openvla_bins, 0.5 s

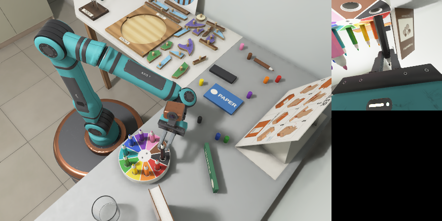R -9 140 967, -39 84 -38, 92 33 -22, 19. Base. Camera 1027, -1 -54 -84

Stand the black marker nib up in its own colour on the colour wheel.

128 138 143 128 128 128 30 128 128 128
